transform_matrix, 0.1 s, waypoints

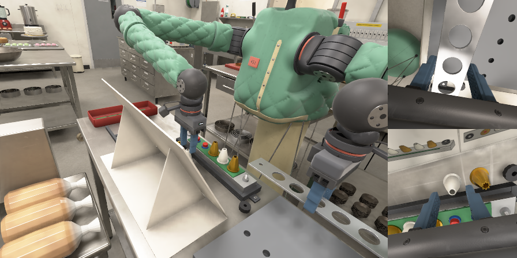R 577 122 903, 0 0 -100, 5 -100 0, 44. L 489 496 964, 0 0 -100, 100 5 0, 52. Camera 888 602 1273, -50 -73 -47, -84 53 7
right matrix: 0.999 0.051 0.000 0.577 0.051 -0.999 0.003 0.122 0.000 -0.003 -1.000 0.903; gripper: 0.044
left matrix: -0.054 0.999 0.002 0.489 0.999 0.054 0.000 0.496 0.000 0.002 -1.000 0.964; gripper: 0.052

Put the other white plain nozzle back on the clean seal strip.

right matrix: 0.999 0.051 0.004 0.577 0.051 -0.999 -0.001 0.122 0.004 0.001 -1.000 0.873
left matrix: -0.053 0.999 0.002 0.490 0.999 0.053 -0.002 0.497 -0.002 0.002 -1.000 0.965; gripper: 0.042
